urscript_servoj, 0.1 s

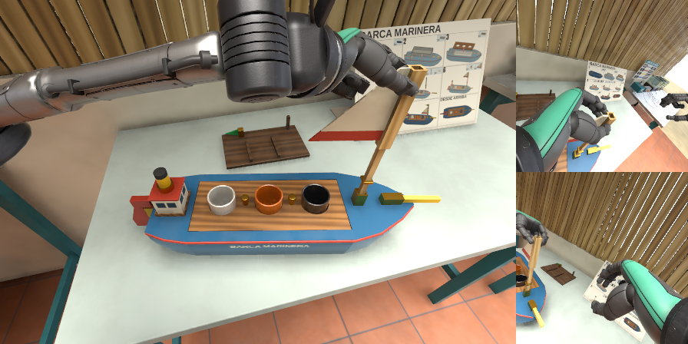R joints 53 71 -8 80 121 -79 -32, 519 -402 343, 20 51 -84, 70 52 48, 35, tips 15 22 124, 24 72 125, 6 72 126, -10 40 66, -22 39 59. L joints 97 35 -75 125 42 -58 133, 466 -121 326, 11 -88 -45, -99 -14 2, 13, tips 15 -32 124, 24 -60 125, 6 -60 125, -10 -43 56, -22 -42 51. Torso joints 217. Base. Head 9 37. Camera 153 13 468, 68 12 -72, 15 -99 -2
servoj([0.9206, 1.2463, -0.1338, 1.3938, 2.1138, -1.3854, -0.5508]) # right
rq_move(162) # right
set_thumb([0.015, 0.022, 0.124]) # right
set_index([0.024, 0.072, 0.125]) # right
set_middle([0.006, 0.072, 0.126]) # right
set_ring([-0.010, 0.040, 0.066]) # right
set_little([-0.022, 0.039, 0.059]) # right
servoj([1.6853, 0.6055, -1.3087, 2.1752, 0.7310, -1.0161, 2.3148]) # left
rq_move(222) # left
set_thumb([0.015, -0.032, 0.124]) # left
set_index([0.024, -0.060, 0.125]) # left
set_middle([0.006, -0.060, 0.125]) # left
set_ring([-0.010, -0.043, 0.056]) # left
set_little([-0.022, -0.042, 0.051]) # left
set_torso([0.217])
set_base([0.000, 0.000, 0.0000])
set_head([0.1492, 0.6475])

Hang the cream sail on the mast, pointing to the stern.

servoj([0.9233, 1.2457, -0.1350, 1.3932, 2.1130, -1.3862, -0.5500]) # right
rq_move(161) # right
set_thumb([0.015, 0.021, 0.124]) # right
set_ring([-0.010, 0.040, 0.065]) # right
set_little([-0.021, 0.039, 0.059]) # right
servoj([1.6268, 0.6191, -1.3487, 2.1940, 0.6389, -0.9902, 2.3425]) # left
rq_move(255) # left
set_thumb([0.016, -0.043, 0.121]) # left
set_index([0.023, -0.054, 0.123]) # left
set_middle([0.006, -0.054, 0.122]) # left
set_ring([-0.011, -0.042, 0.056]) # left
set_base([0.000, 0.000, -0.0002])
set_head([0.1473, 0.6473])
